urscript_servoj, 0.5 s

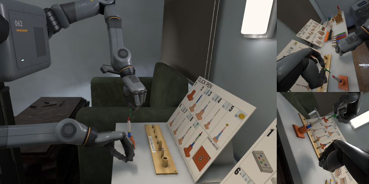R joints -26 11 -30 111 -34 -20 9, 468 -121 52, 56 -13 -82, 74 52 42, 0, tips 17 41 123, 24 52 124, 6 50 124, -13 51 121. L joints 109 53 -136 119 5 -14 107, 485 18 176, 1 -1 -100, -64 77 -1, 1, tips 17 -33 108, 25 -55 109, 6 -45 64, -14 -42 57. Torso joints 667. Base. Camera 503 -678 466, 0 95 -30, 100 1 3
servoj([-0.4503, 0.1896, -0.5244, 1.9295, -0.5888, -0.3499, 0.1630]) # right
rq_move(255) # right
set_thumb([0.017, 0.041, 0.123]) # right
set_index([0.024, 0.052, 0.124]) # right
set_middle([0.006, 0.050, 0.124]) # right
set_ring([-0.013, 0.051, 0.121]) # right
servoj([1.8982, 0.9251, -2.3723, 2.0833, 0.0940, -0.2523, 1.8651]) # left
rq_move(252) # left
set_thumb([0.017, -0.033, 0.108]) # left
set_index([0.025, -0.055, 0.109]) # left
set_middle([0.006, -0.045, 0.064]) # left
set_ring([-0.014, -0.042, 0.057]) # left
set_torso([0.667])
set_base([0.000, 0.000, 0.0000])

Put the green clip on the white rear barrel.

servoj([-0.4524, 0.1885, -0.5245, 1.9308, -0.5911, -0.3495, 0.1626]) # right
set_thumb([0.017, 0.043, 0.123]) # right
set_index([0.024, 0.050, 0.124]) # right
set_middle([0.006, 0.050, 0.123]) # right
set_ring([-0.013, 0.052, 0.121]) # right
servoj([1.8381, 0.9461, -2.3660, 2.0997, 0.0582, -0.2790, 1.8492]) # left
rq_move(254) # left
set_thumb([0.018, -0.038, 0.106]) # left
set_index([0.024, -0.050, 0.106]) # left
set_middle([0.006, -0.045, 0.063]) # left
set_ring([-0.013, -0.042, 0.057]) # left
set_base([0.000, 0.000, -0.0003])
